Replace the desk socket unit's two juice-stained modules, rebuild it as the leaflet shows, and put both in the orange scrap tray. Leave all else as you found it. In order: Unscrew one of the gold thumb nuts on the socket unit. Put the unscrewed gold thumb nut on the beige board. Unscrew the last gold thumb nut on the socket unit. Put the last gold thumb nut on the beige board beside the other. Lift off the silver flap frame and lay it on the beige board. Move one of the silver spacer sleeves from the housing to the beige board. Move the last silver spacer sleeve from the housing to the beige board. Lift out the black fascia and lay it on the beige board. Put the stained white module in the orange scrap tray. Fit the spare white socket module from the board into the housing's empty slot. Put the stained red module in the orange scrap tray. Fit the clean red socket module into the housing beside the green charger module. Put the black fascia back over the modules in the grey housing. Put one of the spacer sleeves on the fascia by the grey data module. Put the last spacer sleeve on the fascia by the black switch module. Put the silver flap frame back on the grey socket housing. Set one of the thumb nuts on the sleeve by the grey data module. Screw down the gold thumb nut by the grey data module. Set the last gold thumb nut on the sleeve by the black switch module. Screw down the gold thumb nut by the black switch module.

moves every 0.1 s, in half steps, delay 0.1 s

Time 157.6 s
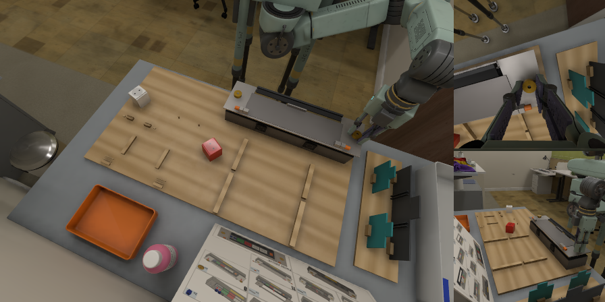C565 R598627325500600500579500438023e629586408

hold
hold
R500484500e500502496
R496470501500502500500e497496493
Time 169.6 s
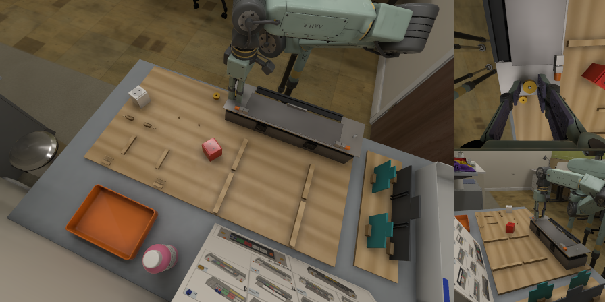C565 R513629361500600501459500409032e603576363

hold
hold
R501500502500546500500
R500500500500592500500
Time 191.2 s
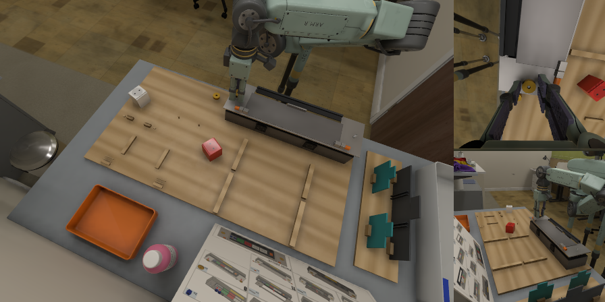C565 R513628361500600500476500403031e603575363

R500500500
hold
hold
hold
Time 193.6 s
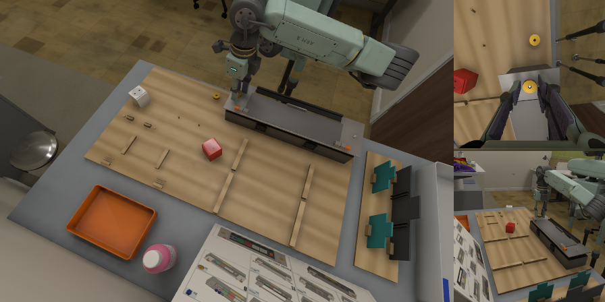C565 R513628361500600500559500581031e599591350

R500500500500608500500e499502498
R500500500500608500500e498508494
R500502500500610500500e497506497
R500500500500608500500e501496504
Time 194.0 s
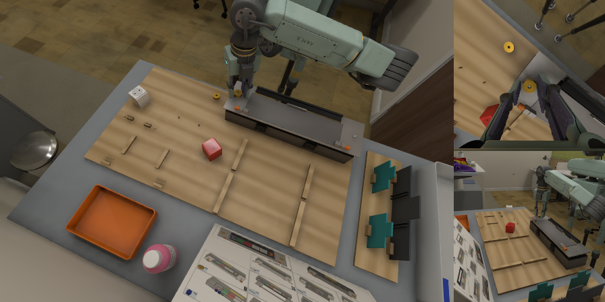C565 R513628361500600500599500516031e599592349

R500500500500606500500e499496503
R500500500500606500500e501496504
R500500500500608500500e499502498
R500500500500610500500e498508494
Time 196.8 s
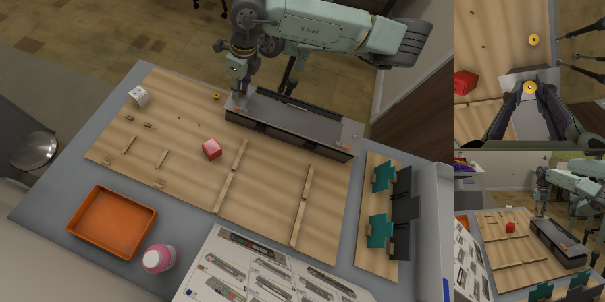C565 R513628361500600500545500589023e602581358

R500498500500382500500e499504496
R500498500500384500500e500504496
R498498501501384502500e501498502
R498498501500386500500e500498500
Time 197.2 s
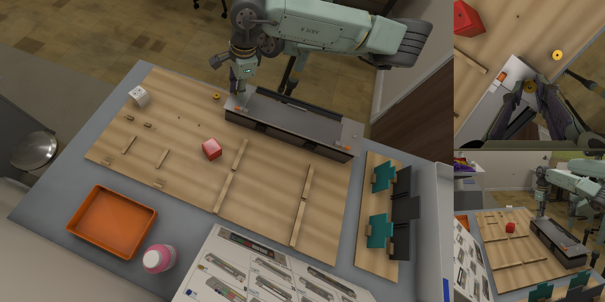C565 R513628361501600500463500593023e602581357

R498498501500384500500e499504496
R498498501500384500500e502506495
R498498501499386503500e502496506
R498498501498386501500e502494506
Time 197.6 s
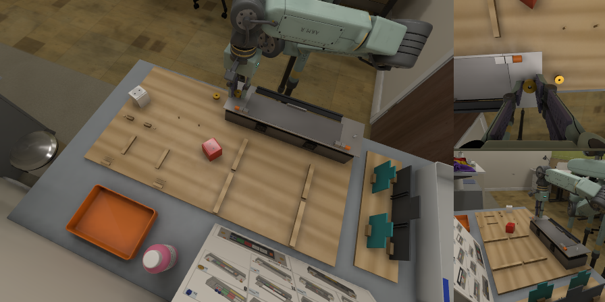C565 R513628361501600500406501535023e602582357

R497498499500384500500e500500500
R497498499501386502500e500506496
R497498499500386500500e500498500
R497498499498384501500e502486512
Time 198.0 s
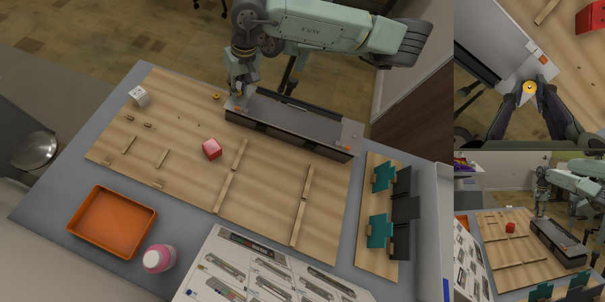C565 R513628361500600501411500454023e602581358

R499498498498386501500e506472528
R499500498500394500500
R499498498500432500500
R500496500
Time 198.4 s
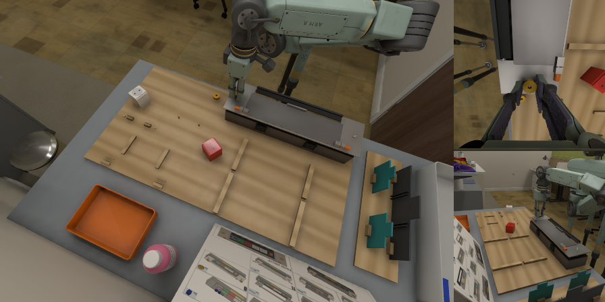C565 R513628361500600501469501405023e603575363

hold
hold
hold
R500484500
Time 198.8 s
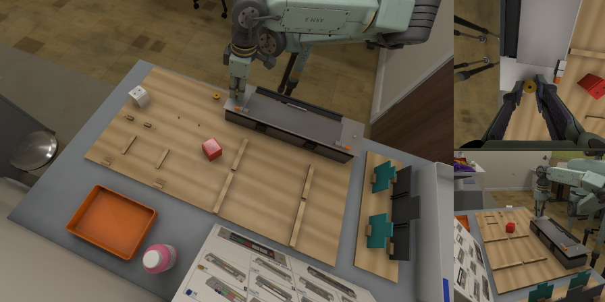C565 R513627361500600500474500403023e603573365

R496468500e494496496
R474460499500508500500
R448464498500518500500e445494452
R425488499500524500500e424502430
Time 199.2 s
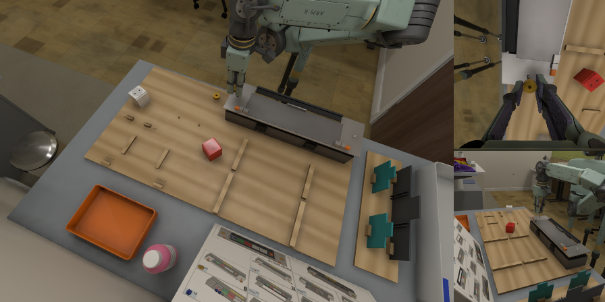C565 R510621361500600500470500405023e601572364

R416520500500526500500e414524415
R429558499500528500500e426544417
R451582500499528503500e451552437
R468596499499528503500
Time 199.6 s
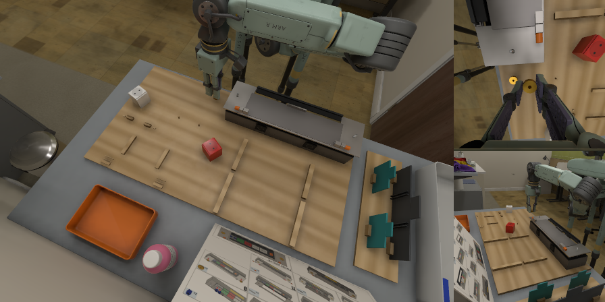C565 R494627361501600501452501412023e584575348

R478594500499526503500
R485574501501520502500
R492548501500514500500
R498530501
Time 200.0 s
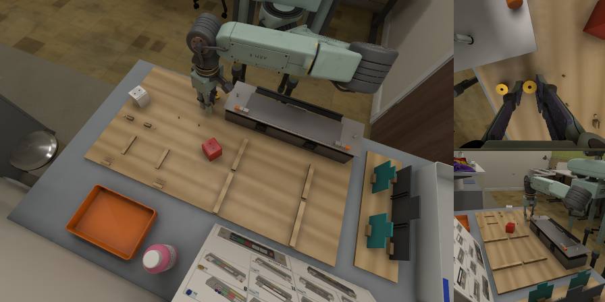C565 R490644361500600501439501421023e578584341

R500520500
hold
hold
hold
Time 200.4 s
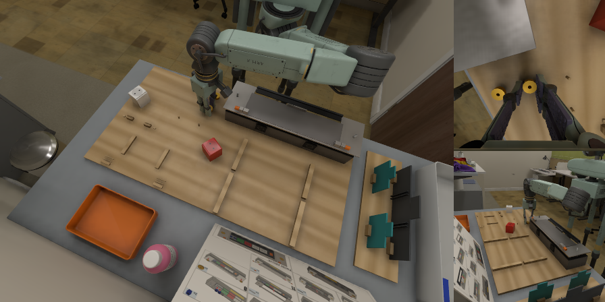C565 R490648361500600500437500422023e577585340

R500500500501500502512
hold
R500500500500500500500
hold
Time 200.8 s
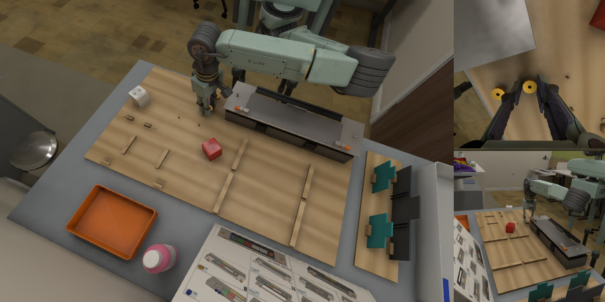C565 R490648361500600501437500422031e578585340

hold
hold
hold
hold
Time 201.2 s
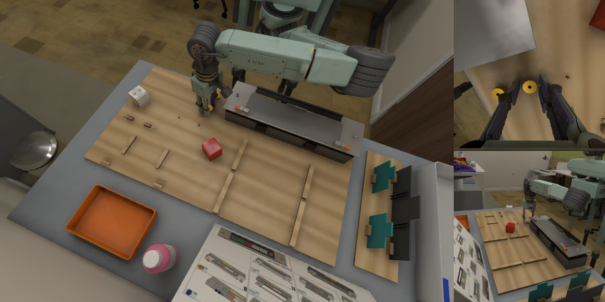C565 R490648361500600500437500422035e578585340

R500488500
R502476499500502500540e503498501
R502468499498512501540e503500501
R504470499498522501540e502504499
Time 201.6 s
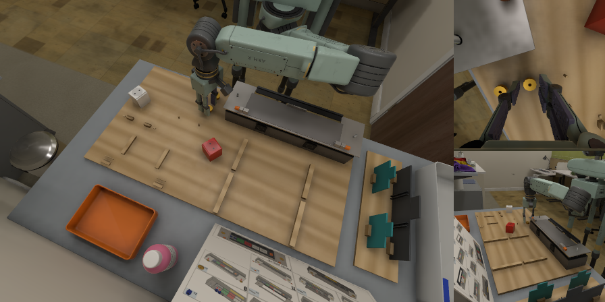C565 R490645361500600500436500423037e578585340

R504466499498532501540e502506499
R506462498498536501540e501508497
R506460500497538499540e499508496
R506458500497538499540
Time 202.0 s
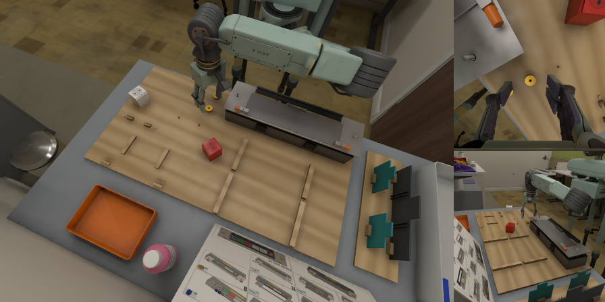C565 R491637360499600499420498440068e579586340

R506460498497538499540
R506460498497538499538
R507462497497538499500
R512464498497538499500
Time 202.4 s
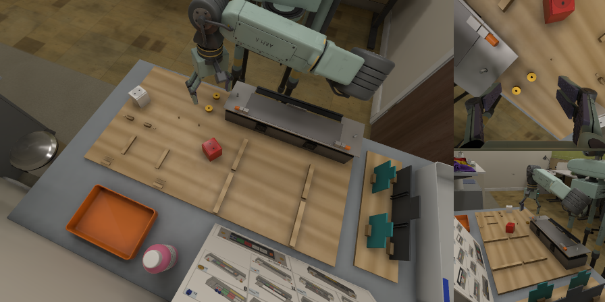C565 R492628360499600497406498465103e578587339

R518472495497538499500
R526478494497538499500e519506506
R531486492497538499500e534498515
R537490490496538500500e543492524
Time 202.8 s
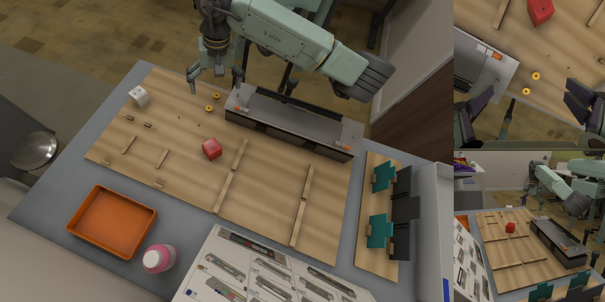C565 R496622359498600496400498492119e580589339

R540494491496538500500e547496527
R540496491497538497500e545496528
R541498491497538497500e545502528
R539498490497538497500e545502528
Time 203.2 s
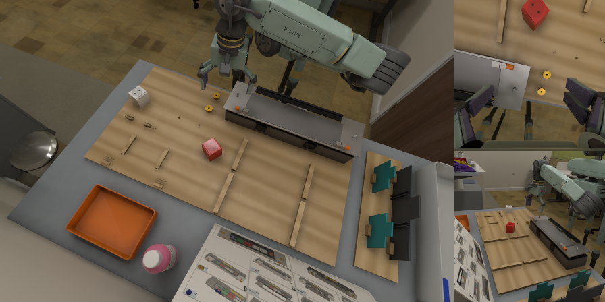C565 R505621357497600493402499521119e590588344

R541498489497538497500e546504530
R540498491497538497500e544502532
R540498491497538497500e547496540
R541498491497538497500e547494544
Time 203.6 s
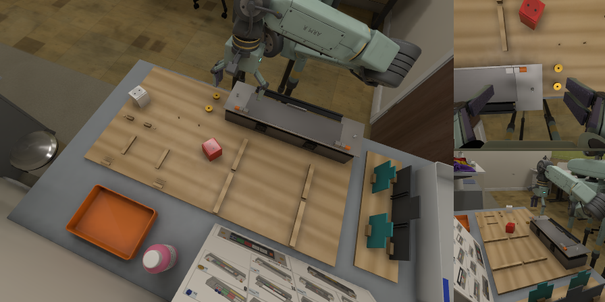C565 R513621355496600492412501547119e599589351

R541498491495538498500e543502541
R541498491495538498500e542502544
R539498490497538497500e540494549
R539498490496538495500e535500542
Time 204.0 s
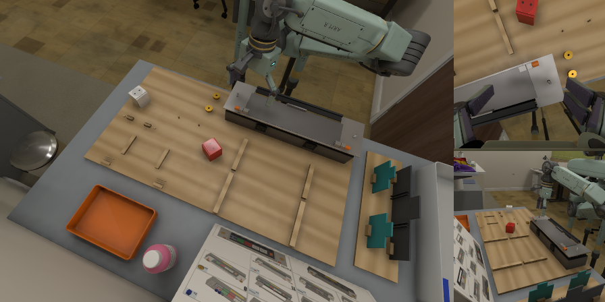C565 R522620353496599490428504570119e609589360

R541498491496538495500e535504542
R541498491496538495500e536500550
R541498491497538497500e534504549
R540498491494536496500e530508544
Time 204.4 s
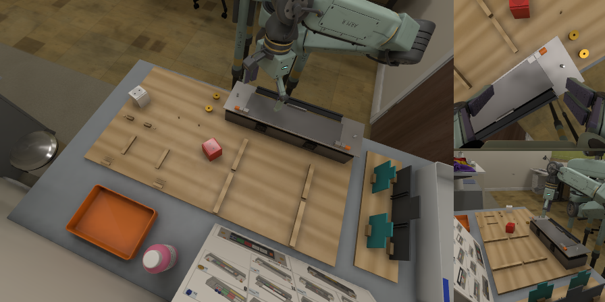C565 R530620351495599488451508587119e617589370

R539498490494536496500e527500550
R539498490496538495500e526498552
R541498491496538495500e523506545
R541498491496538495500e523506549
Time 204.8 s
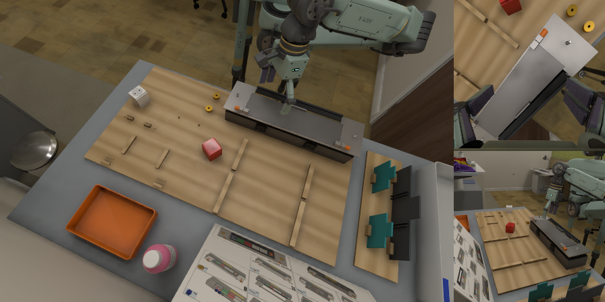C565 R539620349494599486477512597119e623590380

R540500491496538495500e521498554
R541502491496538495500e518506549
R539506490493538494500e518508547
R539510490493538494500e515504552
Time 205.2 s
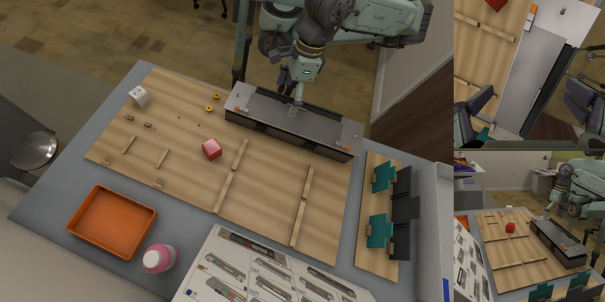C565 R547620347493599485504515599119e627592390

R536512493495536493500e515506546
R534516494496536495500e514520531
R525518493496530495500e511518524
R517516494497522497500e506502528
